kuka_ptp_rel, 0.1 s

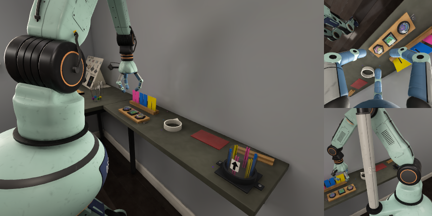R joints -62 25 111 -11 40 33, 200 410 175, 1 1 -100, 79 62 1, 60, tips 0 -38 139, 33 19 140, -33 19 140. Torso joints 273. Base. Camera 98 -463 410, 29 88 -36, 95 -31 1

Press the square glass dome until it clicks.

END
